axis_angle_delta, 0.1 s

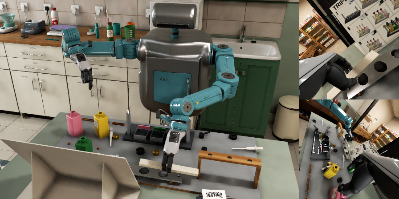R 464 -329 255, -1 0 -100, 72 70 0, 40, tips 15 9 124, 15 84 126, 6 44 74. L 724 91 83, 0 -9 -100, -100 -4 1, 24, tips 16 -29 124, 23 -68 125, 6 -67 125. Base. Camera 1622 247 834, -86 -21 -46, -24 97 0

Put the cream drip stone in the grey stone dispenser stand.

right position: 0.0 0.0 0.0; gripper: 3.9; thumb: 0.0 0.0 0.0; middle: 0.0 0.0 0.0
left position: -1.9 -4.2 0.9; rotation: 0.87 -0.44 -0.22 2.3; gripper: 0.9; thumb: 0.3 -3.1 -1.2; index: -0.2 1.7 -0.5; middle: 0.0 1.6 -0.7
